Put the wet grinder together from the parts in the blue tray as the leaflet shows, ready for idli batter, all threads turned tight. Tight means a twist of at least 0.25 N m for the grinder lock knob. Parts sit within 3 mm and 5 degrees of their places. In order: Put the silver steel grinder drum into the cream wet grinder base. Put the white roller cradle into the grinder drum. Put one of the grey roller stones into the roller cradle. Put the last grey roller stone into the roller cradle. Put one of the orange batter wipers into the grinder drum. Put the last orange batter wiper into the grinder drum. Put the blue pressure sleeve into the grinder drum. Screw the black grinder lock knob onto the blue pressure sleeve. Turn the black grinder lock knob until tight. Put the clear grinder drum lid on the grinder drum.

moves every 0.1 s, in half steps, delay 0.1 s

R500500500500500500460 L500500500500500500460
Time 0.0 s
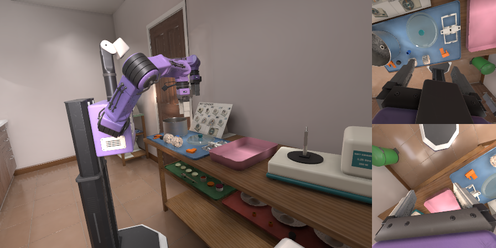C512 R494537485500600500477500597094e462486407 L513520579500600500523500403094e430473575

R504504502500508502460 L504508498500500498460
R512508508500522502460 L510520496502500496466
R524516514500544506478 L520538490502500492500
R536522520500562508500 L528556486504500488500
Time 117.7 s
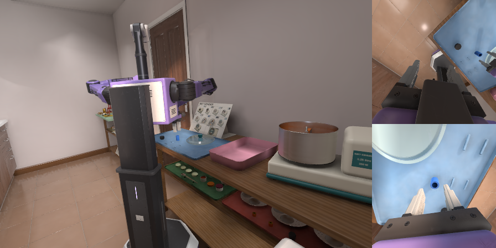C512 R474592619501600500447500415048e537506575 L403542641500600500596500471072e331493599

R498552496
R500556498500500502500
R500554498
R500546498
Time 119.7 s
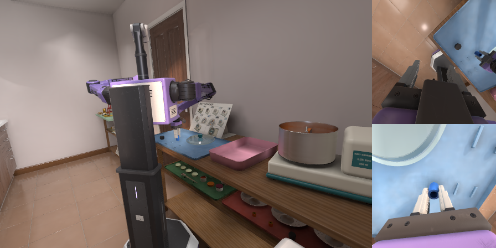C512 R474605618500600500447500415026e536513576 L403542641500600500596500471072e331493599

R508406496
R522382486500502500500
R558388465500504500500
R597414443498506498500
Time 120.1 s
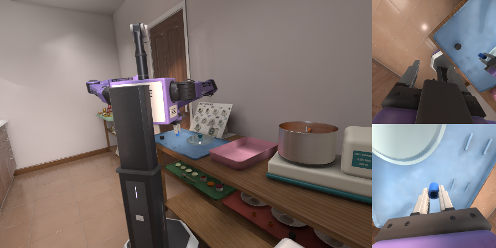C512 R475590618500600501447500415026e541503572 L403542641500600500596500471072e331493599

R629442424498508498500
R643456416498510500500
R645462412498510500500
R643464414498510500500
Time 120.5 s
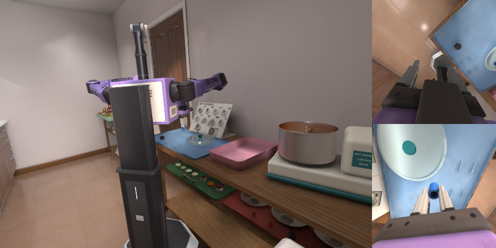C512 R495580606500600501443501418026e559497552 L403542641500600500596500471072e331493599

R643464414498510498500
R643464414498510498500
R643464412498510498500
R643464412498510498500
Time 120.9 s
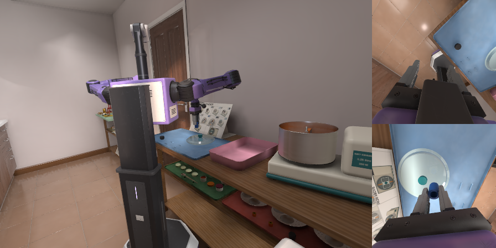C512 R518574592500600501439501421026e570498524 L403542641500600500596500471072e330493599

R639464406498510498500
R633462400498510498500
R625462392498510500500
R619462385496510500500e446600349
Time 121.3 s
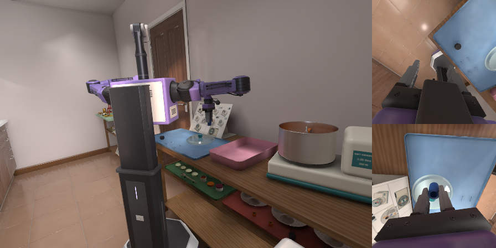C512 R541568577500600501434501425026e569513494 L403542641500600500596500471072e331493599

R615464379496510498500e434574365
R612464375496510498500
R612462375496512498500
R612460373496512498500
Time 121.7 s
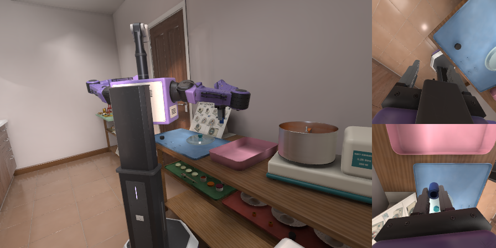C512 R559561557499600502430501428026e557524472 L403542641500600500596500471072e330493599

R612460373496512498500
R612460373496510498500
R612460373498510498500
R612460375498510500500
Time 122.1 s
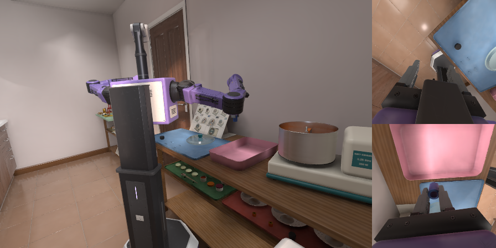C512 R577555537500600501426500433026e547523460 L403542641500600500596500471072e330493599

R612460375498510500500
R610460375498510500500
R610460373498510498500
R610460373498510498500
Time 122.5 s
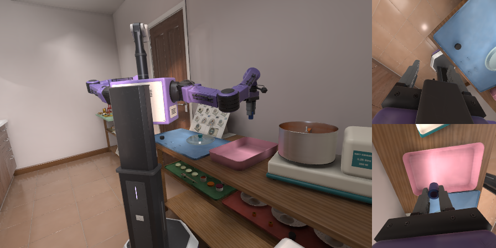C512 R594548517499600501422500437026e542517455 L403542641500600500596500471072e330493599

R606460369498510498500
R598464363498512498500
R584472353498512498500
R570484343498510498500
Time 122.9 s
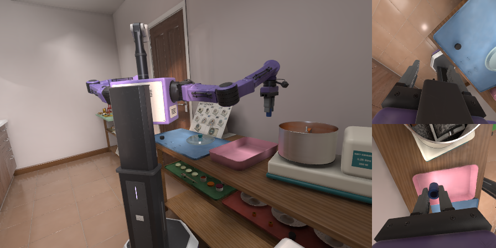C512 R611542495499600501419500442026e542511454 L403542641500600500596500471072e330493599

R560492337498510498500
R556498335498510498500
R554500339498510498500
R552506351498510498500
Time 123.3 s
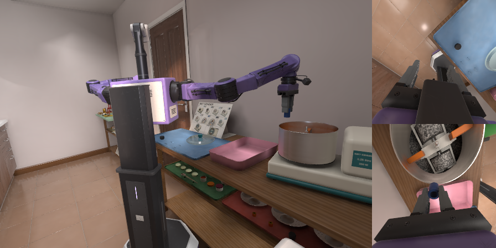C512 R621541470499600501415500447026e542507454 L403542641500600500596500471072e330493599

R539520386
R525532426
R512530462
hold
